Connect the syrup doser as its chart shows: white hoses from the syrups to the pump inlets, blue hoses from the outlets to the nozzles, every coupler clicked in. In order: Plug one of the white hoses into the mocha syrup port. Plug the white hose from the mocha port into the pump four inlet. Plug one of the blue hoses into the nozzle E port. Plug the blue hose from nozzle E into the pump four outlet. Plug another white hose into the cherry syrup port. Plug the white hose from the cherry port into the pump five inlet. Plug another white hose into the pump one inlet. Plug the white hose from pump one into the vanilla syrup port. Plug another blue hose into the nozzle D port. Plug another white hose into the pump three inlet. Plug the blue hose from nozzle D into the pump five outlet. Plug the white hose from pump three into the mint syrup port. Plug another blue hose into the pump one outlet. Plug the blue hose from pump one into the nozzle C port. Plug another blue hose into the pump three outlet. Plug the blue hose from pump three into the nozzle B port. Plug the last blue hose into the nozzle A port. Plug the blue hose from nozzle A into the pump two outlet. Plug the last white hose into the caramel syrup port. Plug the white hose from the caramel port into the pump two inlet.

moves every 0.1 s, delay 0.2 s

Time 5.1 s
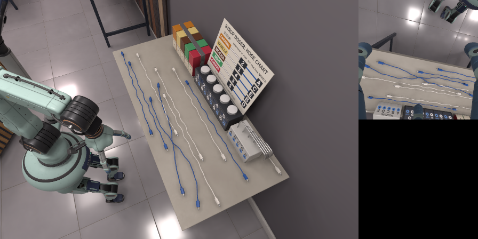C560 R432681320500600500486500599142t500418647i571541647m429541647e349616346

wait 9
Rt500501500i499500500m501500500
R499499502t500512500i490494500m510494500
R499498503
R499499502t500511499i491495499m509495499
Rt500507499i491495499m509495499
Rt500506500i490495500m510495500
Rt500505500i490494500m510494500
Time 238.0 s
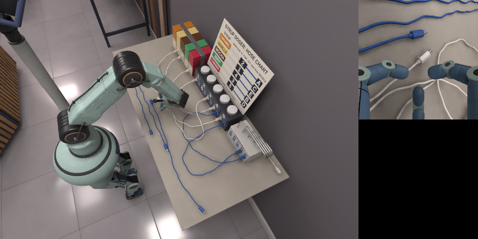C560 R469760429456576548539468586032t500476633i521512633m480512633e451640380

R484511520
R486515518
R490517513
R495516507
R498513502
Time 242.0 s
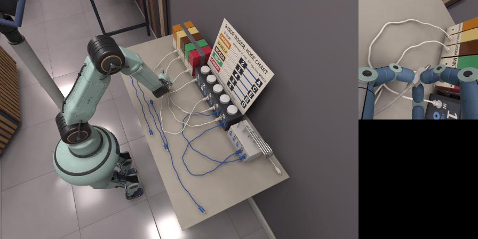C560 R470738457499560580586460531013t500485632i511506630m485508633e434625383

R506489516501519500500t500503498i500499500
R505490517500519500500t500504498i500499500m506494495
R506493518499519500500i499499500m507494495
R506494519499519500500t500505497i498499499m507493494
R505495520499519500500
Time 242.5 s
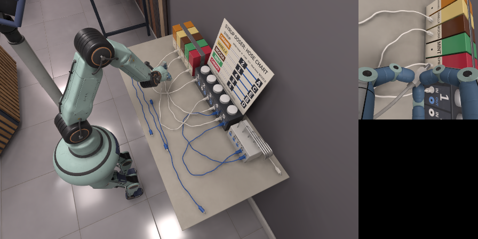C560 R473732465527558577591459499012t500485632i510505629m486509633e425621386

R505497519498518501500
R504499518498516502500
R504501517498515502500
R504502516498515502500
R504502516498515502500i500500501
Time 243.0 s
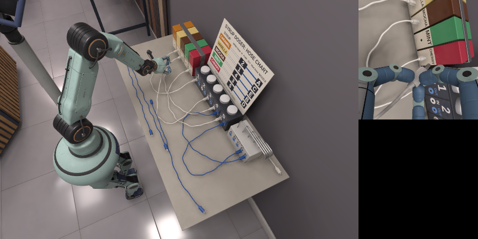C560 R477730475549561562587460471012t500485632i509505629m486509633e418621394

R505503517498515502500i499499501
R507506521498515503500t500503498i502501502m505494496
R508510526498515503500
R511520532498511502500m505494495
R515530535499506501500t500504498i500500501
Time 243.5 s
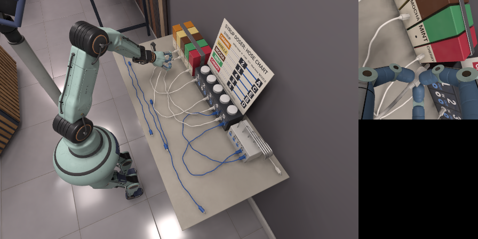C560 R480732484561566544578462450012t500485632i509505629m486509633e416627404

R518538531500503500500
R518542524500501500500t500504497i498499499
R519542518t500505497i497499498m507493494
R519537514i497498498
R516527510
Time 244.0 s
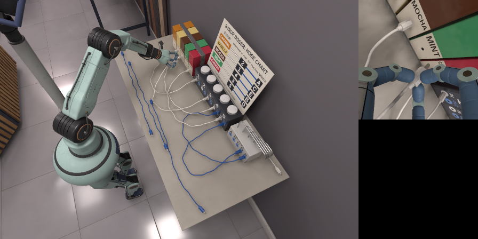C560 R487749500564568535572462442013t500485632i510506630m486508633e421646420

R513519506i498499499
R508509502m507492494
R503503500i500500501m506493494
Rt500504498i502501502m505494495
hold
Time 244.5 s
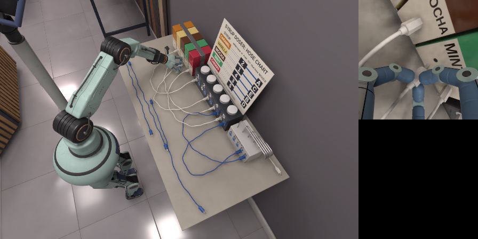C560 R494762505564568535572462442012t500485632i509505629m486508633e426660426

Ri501501501m505493495
R503498503501504498500t500504497i499500499m506493494
R506497505502507497500
R506500504502505498500
R505502501
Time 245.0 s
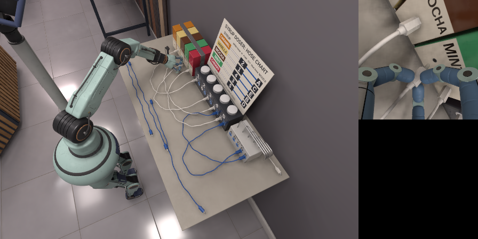C560 R495762506566567534570462440013t500485632i510506630m486508633e426661427

R505502499
R504501499
R503500500502500496500
R501499501503500493500
R500498501503500491500
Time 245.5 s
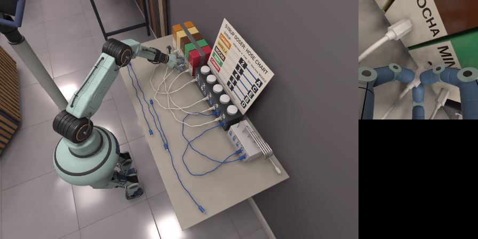C560 R498762506568565533567462436012t500485632i510506629m486508633e426664428

R501497501504500491500
R502498501504500492500t500504498m505494496
R503499502503500493500t500503499i500500501m505496497
R504499502502500494500t500504498i499500500m506495496
R504499502502500496500i500500501m505496496
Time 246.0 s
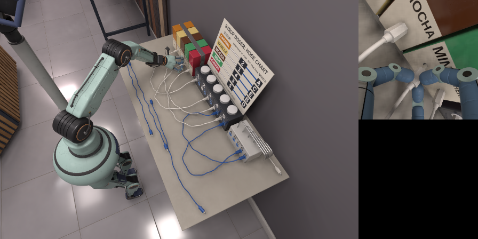C560 R499761507577553537561457434012t500485632i509505629m485508633e425666429

Ri499500499m506495495
Rt500505498i499499499m507494495
Rt500506497i498499498m508494494
Ri497498498m509493494
Rt500507496i497498498m510493493
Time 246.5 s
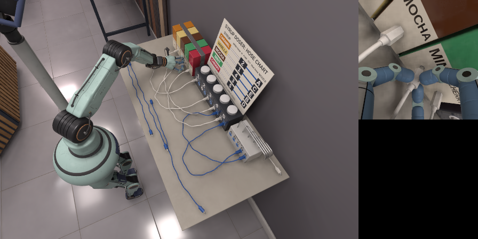C560 R500761508579547538559456432012t500485632i508505629m485508632e425668430

hold
R503500501
R503500502
hold
hold
hold
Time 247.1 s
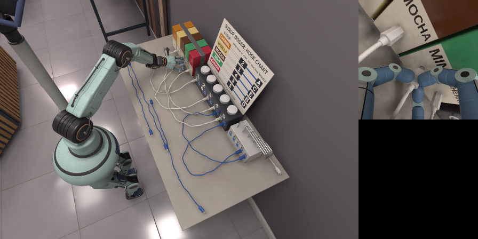C560 R500761508579547538559455432011t500485632i507504628m485508632e425668430

R502500501t500503498i499499499m505496497
R501500500t500500499i499500500m501500500
R499500500t500498500i502501500m499501500
R498500499
R495502498500500498500i502501500
R492503497501500497500
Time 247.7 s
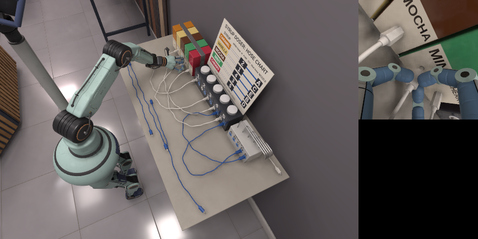C560 R499761508580547538559456432012t500484631i507504628m484509632e425668430

R492503497501500497500i503502501m501499500
R494501497501500497500t500505501i501500505m504498500
hold
R500501500m504498501
R502500501t500499500i501500501m501500500
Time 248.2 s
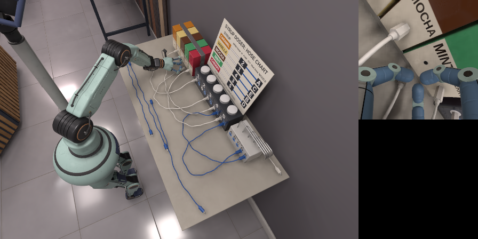C560 R496761506582543539557454432012t500485632i510506631m486508632e424668431

R502499500t500503498i496498497m505498497
R503498500t500499500i499500500m501500499
R504498501t500503498i495498497m505497497
R507499502t500505497i493496495m507495495
R508499503t500508495i490494492m510494493
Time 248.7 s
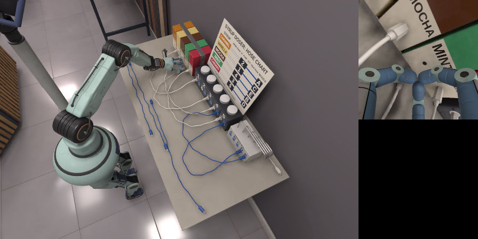C560 R497761507582542539557454432006t500488632i508505631m490506631e424668430

R508499503t500506497i493496495m507496495
R508499503t500498503i503503503m498502503
R505498502
R503498502
R501500501m499501501
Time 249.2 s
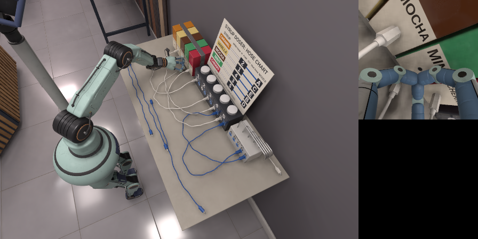C560 R501761508582543539557454432001t500491631i507503631m492504631e426670430

R501504500
R500504499
R498503499
R493500498
R489498496
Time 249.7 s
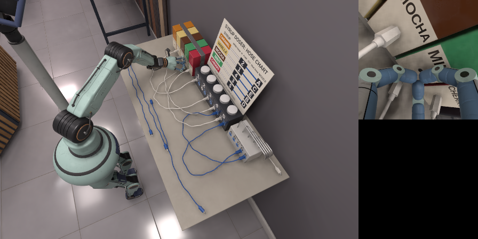C560 R502761508582542539557454432005t500489633i509505632m491505632e426671430

R489497496
R491499497
R495500499
hold
hold
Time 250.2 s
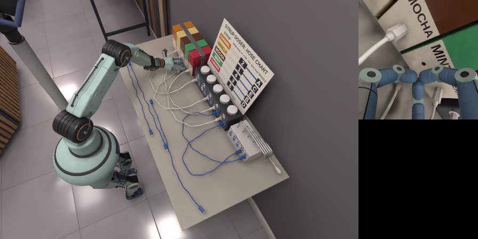C560 R497761506582542539557454432005t500489633i509505632m491505632e424668430

hold
R493496496499500502500t500488500i510506500m490506500
R485491493498500505500t500486500i512507500m489507500
R480487492496500510500m490506500
R479487492494500513500
R480487492494500514500
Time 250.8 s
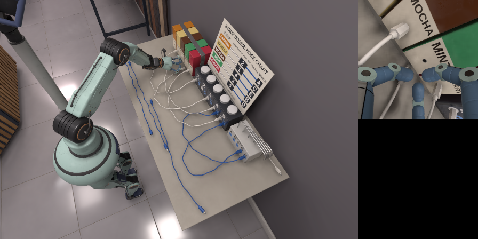C560 R494759505580546539558455432021t500481633i515509632m484509632e422663429

R479486492494500515500
R479486492494500515500
R480486492494500514500t500501500
R483489493496500510500
R487491495498500506500
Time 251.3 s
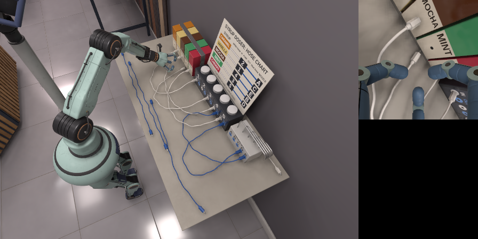C560 R482752500566568532568463437032t500475633i521512633m479512632e418648423

R493495497
R497499499499500501500
hold
hold
R499503507500497500500
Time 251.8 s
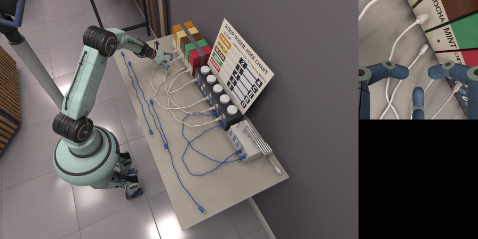C560 R476749497559575529572467439032t500476633i521512633m479512632e416642420

R498507515500493500500
R498509519500489500500
R498509519500487500500
R498508516500490500500
R498506513500493500500
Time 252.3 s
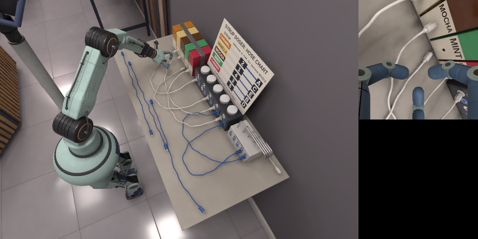C560 R475752503556575534577467446032t500476633i521512633m479512632e417645422

R499503508
hold
hold
hold
B500498500
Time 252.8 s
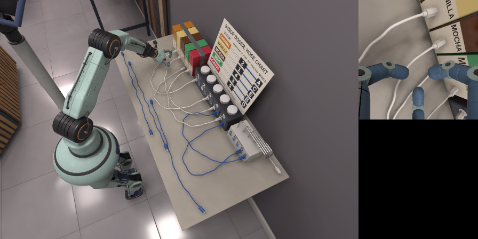C560 R474754509552576540583467455032t500476633i521512633m479512632e418648423

B500492500
B500483500
B500476500
B500472499
B501472499
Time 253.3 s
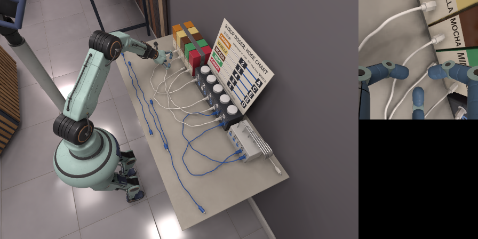C560 R476754504552576540583467455032t500476633i521512633m479512632e420648420

B501477500
B500484500
hold
hold
hold
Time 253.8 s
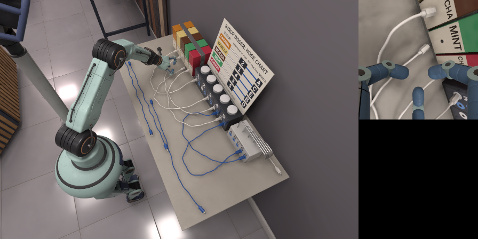C560 R482754493552576540583467454032t500476633i521512633m479512632e425648408

hold
hold
hold
hold
hold
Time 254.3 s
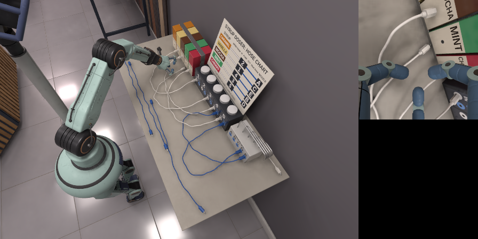C560 R482754493552576540583467454032t500476633i521512633m479512632e425648408

R505505503500501500500
R510510507500502500500
R514515510500502500500
R516517511
R517518511
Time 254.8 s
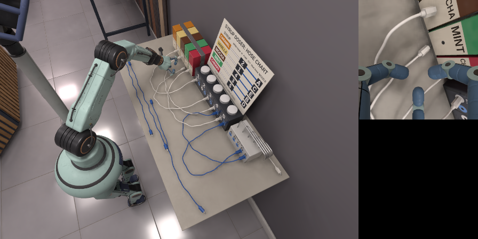C560 R485757495553576539582467453032t500476633i521512633m479512632e426651410

R516519512
R512519509
R508518505
R504515503
R501512501t500505500i496498500m504497500
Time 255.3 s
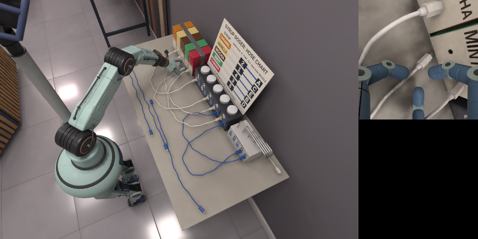C560 R492767501553576538582467453032t500476633i521512633m479512632e431665414

R500508500
Ri496498500m504497500
R501503500t500504500i496498500m504497500
R501504500i496497500m504498500
Rt500503500i496497500m504498500
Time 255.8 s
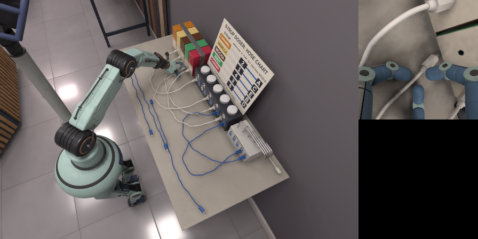C560 R492771501553576539582468453023t500481633i517510633m483510632e432669416

Rt500504500i496497500m504497500
R501504500t500504500i495498500m504497500
Rt500504500i495498500m504497500
Rt500504500i495498500m503497500
R500503501t500504501i496497500m503497501
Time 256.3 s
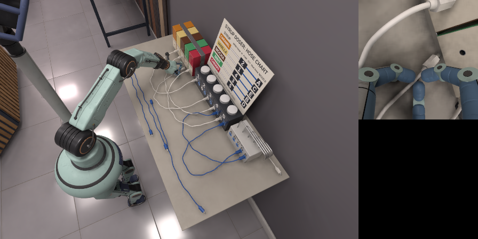C560 R493772501552576539582468452009t500487632i511506633m490507632e432669416

R500503501t500504501i496497500m503497501
R500503500t500505500i495497500m504496500
R497503498t500506499i495497499m505496499
R493502495t500502499i494497499m501498499
R488502492t500504497i495497496m504496496
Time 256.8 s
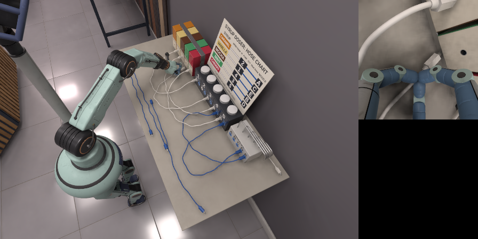C560 R492772501553576539582467453001t500492634i507504634m493506634e432670416

R485501490t500507494i490495492m508493492
R484501489t500511492i487493488m512491489
R484501489i486492488m513490489
R486501491t500510494i488493490m511491491
R489501493t500509493i488493489
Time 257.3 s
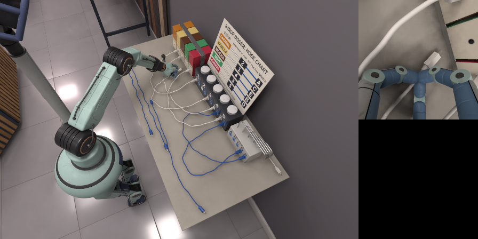C560 R486772496553575539582467452000t500493634i506503635m494506634e429664415

R494501496t500503495i494497492m505494493
Rt500492498i506503496m494501497
Rt500484499i514508498m486505499
Rt500483502i515509500m485507501
Rt500484503m485507502
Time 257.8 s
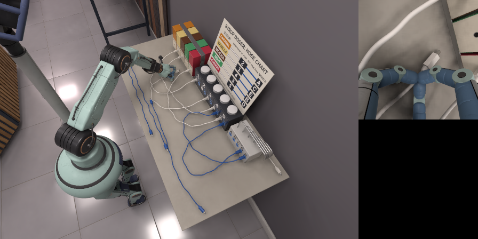C560 R482772494553575539582467452003t500490631i507504631m492506631e428661414

Rt500488502i505503501m488505501
Rt500490501m490503501
hold
Rt500494501
Rm495499502
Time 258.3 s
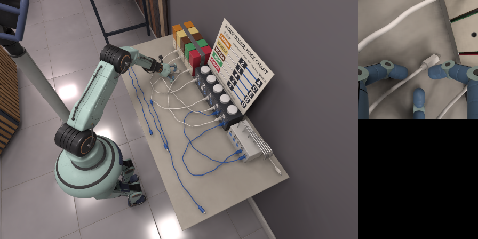C560 R482771494553576539582468452034t500475632i521512633m478514631e428660414

R499504501t500502501i497499499m499499500
Rt500506500i494497497m504496499
Rt500509498i490495494m508494496
R501503500t500508497i491494494m509493495
R502501500t500504499i495497498m505496498
R502499500t500501501i500499501m501499501
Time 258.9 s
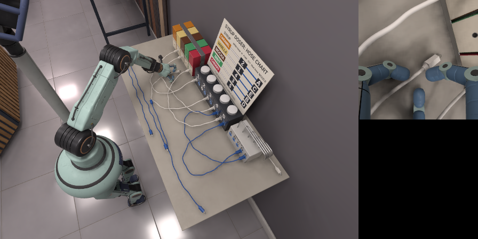C560 R482771494552576539582468452025t500480631i516509630m480513631e427660414

R501496501i502501503m498501503
R500492501t500491504i510506505m494503504
R500488500t500489503
R500485500t500489503
R500481500
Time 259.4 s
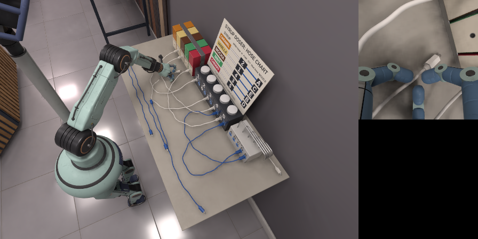C560 R482770494553575539582467453019t500482631i514508630m483510631e427660414

R499477500
R499474500t500499500
R500474500t500501500
R500484500t500502499
R500495500t500503499
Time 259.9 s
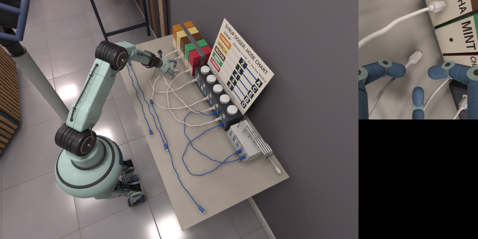C560 R482759494553575539582467453035t500472634i521512633m479512632e426652410

R500499500t500503499
hold
Rt500502500
R498503502
R492508508500502500500
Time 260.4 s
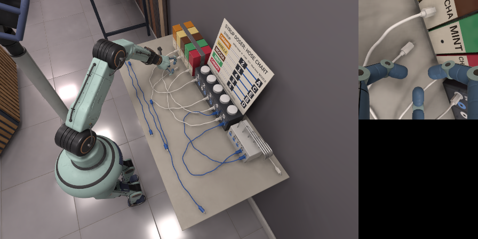C560 R482755494553576539582467453033t500475633i521512633m479512632e425649409

R487511513500504500500
R486512513500504500500
R490509510500503500500
R495505505
hold
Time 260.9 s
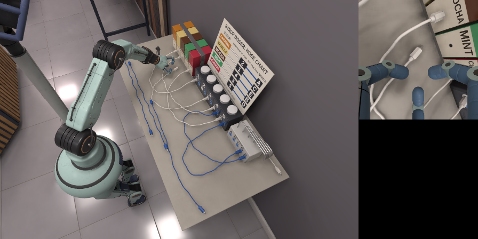C560 R478759498554576536580467449032t500476633i521512633m479512632e423654413

hold
R507504504
R514508508
R519511512500501500500
R521512514
